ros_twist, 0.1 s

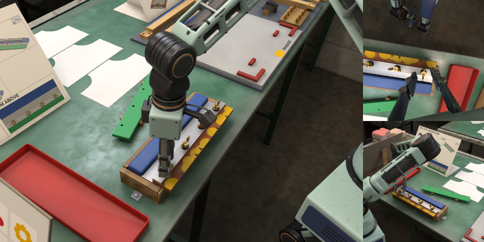R 376 258 916, 0 0 -100, -67 74 0, 42. Base. Camera 11 571 1520, 51 -49 -70, -65 -75 5

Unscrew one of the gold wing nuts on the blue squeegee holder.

twist: {linear: {x: 0.000, y: 0.000, z: 0.000}, angular: {x: -0.04, y: 0.00, z: -2.19}}
gripper: {position: 0.047}
cmd_vel: {linear: {x: 0.000, y: 0.000}, angular: {z: 0.00}}
